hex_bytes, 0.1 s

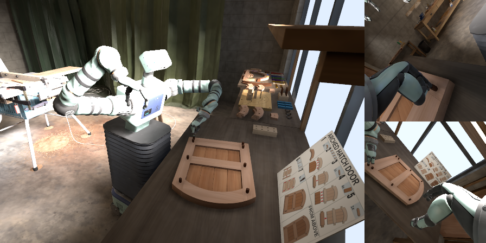R -175 295 771, 0 100 0, 96 0 -28, 59, tips 12 3 104, 18 75 105, 3 75 105. L 77 583 1045, -9 99 -11, 65 14 74, 0, tips 17 -37 67, 15 -39 104, 5 -36 62. Base. Camera 641, 1 43 90, 100 -1 0

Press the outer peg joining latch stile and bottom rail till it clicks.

801805801800800800474800800800800800800800800800800800800800800800FFF800800800800800800800800800800800800
